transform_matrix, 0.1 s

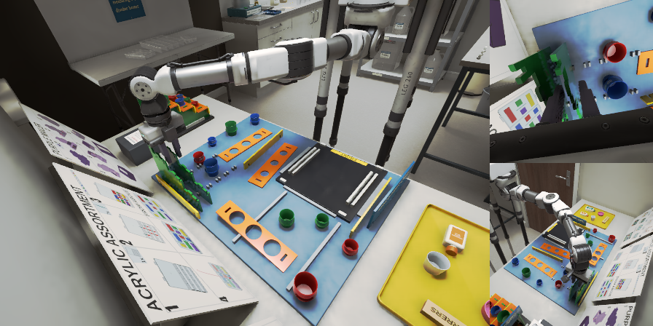R 859 -307 118, 0 0 -100, -99 13 0, 24. Base. Camera 1145 234 554, -56 -51 -66, -61 79 -9
matrix: -0.131 -0.991 0.002 0.859 -0.991 0.131 0.001 -0.307 -0.001 -0.002 -1.000 0.118; gripper: 0.024
base: 0.000 0.000 0.000

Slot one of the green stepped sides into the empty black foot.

matrix: -0.130 -0.991 0.002 0.859 -0.991 0.130 0.001 -0.307 -0.001 -0.002 -1.000 0.118; gripper: 0.000
